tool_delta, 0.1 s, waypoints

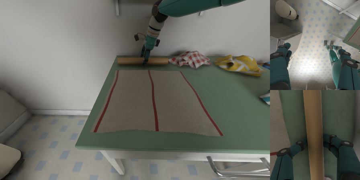R 51 226 525, -22 96 20, 3 -20 98, 36, tips 0 -26 144, 12 27 146, -12 27 146. L -512 -168 50, -1 100 0, 94 0 33, 126, tips 0 75 145, 12 -74 147, -12 -74 147. Base. Head -19 41. Camera 1052, 0 66 75, 100 0 0

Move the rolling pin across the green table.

R504490480500500500485t500521493i500484496m500483496 L500500499500501500500 B500500500 E503500
